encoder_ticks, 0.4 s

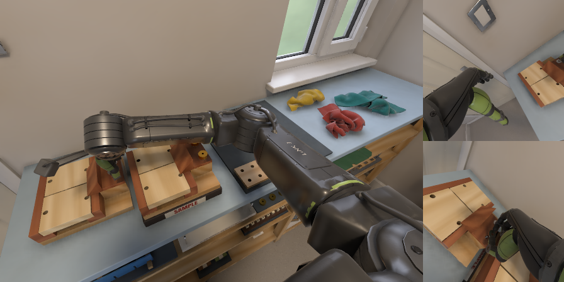R joints 79 12 -79 97 45 -85 66, 507 57 96, 1 0 -100, 97 25 1, 6, tips 18 31 107, 18 61 108, 6 44 65, -10 42 58, -22 41 52. L joints 109 65 -73 102 83 -92 36, 479 330 318, 0 0 -100, -100 0 0, 96, tips 15 12 123, 21 -106 124, 4 -106 125, -13 -107 122, -28 -104 102. Torso joints 344. Base. Camera 96 -35 518, 65 -33 -69, -45 -89 0
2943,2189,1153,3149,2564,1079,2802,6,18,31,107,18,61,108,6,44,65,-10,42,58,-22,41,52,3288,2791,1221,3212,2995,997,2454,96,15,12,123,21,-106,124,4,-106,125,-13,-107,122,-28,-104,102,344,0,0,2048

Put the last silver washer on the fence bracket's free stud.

2941,2194,1153,3154,2563,1080,2802,0,17,33,106,19,55,105,6,44,65,-11,43,58,-21,41,52,3288,2791,1221,3211,2995,997,2454,96,15,11,123,21,-106,124,4,-106,125,-13,-107,122,-28,-104,102,344,0,0,2048
